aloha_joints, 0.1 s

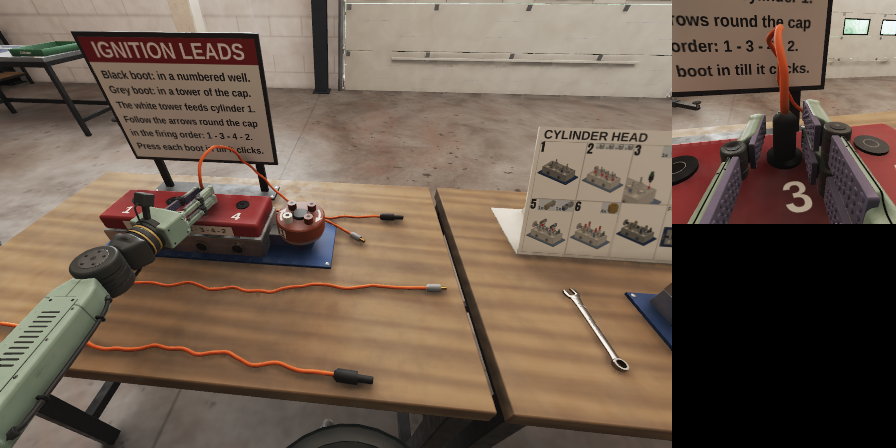R joints -110 85 92 102 6 18 89, 733 383 135, 98 -19 -2, -19 -98 0, 31. Torso joints 563. Base. Camera 240 9 501, 76 8 -65, 11 -99 0
[-1.913, 1.486, 1.606, 1.787, 0.107, 0.312, 1.560, 0.26, 0.563, 0.000, 0.000, 0.000]

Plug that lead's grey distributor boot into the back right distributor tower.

[-1.962, 1.494, 1.612, 1.813, 0.111, 0.330, 1.551, 0.26, 0.563, 0.000, 0.000, 0.000]
